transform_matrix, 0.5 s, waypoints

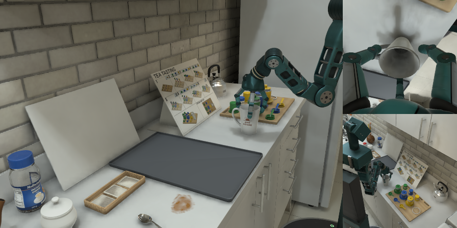R 425 23 100, 8 0 -100, -78 62 -6, 94, tips 0 -55 152, 48 28 152, -48 28 153. Base. Camera 610 1269 539, 11 -93 -34, -99 -10 -5
matrix: -0.615 -0.785 0.077 0.425 -0.787 0.617 -0.001 0.023 -0.047 -0.061 -0.997 0.100; gripper: 0.094; thumb: 0.000 -0.055 0.152; index: 0.048 0.028 0.152; middle: -0.048 0.028 0.153
base: 0.000 0.000 0.000

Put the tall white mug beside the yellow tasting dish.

matrix: -0.615 -0.784 0.080 0.425 -0.787 0.617 -0.001 0.022 -0.049 -0.063 -0.997 0.098; gripper: 0.084; thumb: 0.000 -0.050 0.152; index: 0.044 0.025 0.152; middle: -0.044 0.026 0.153
